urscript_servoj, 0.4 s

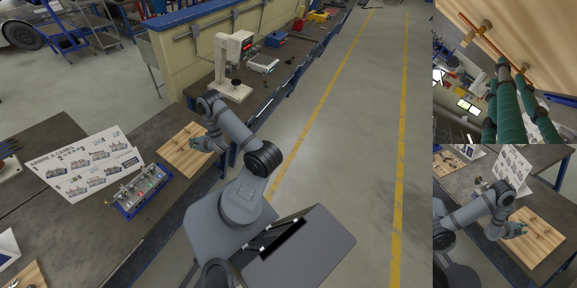R joints 63 -72 68 135 19 -90 113, 571 -29 78, 76 25 -60, -57 -20 -80, 34. Torso joints 843. Base. Camera -1 129 857, 50 -30 -81, -52 -85 0
servoj([1.0977, -1.2652, 1.1954, 2.3491, 0.3356, -1.5717, 1.9639])
rq_move(187)
set_torso([0.843])
set_base([0.000, 0.000, 0.0000])

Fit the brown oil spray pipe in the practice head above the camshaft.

servoj([1.1171, -1.2374, 1.2991, 2.2463, 0.3013, -1.6119, 1.9533])
set_base([0.000, 0.000, 0.0001])
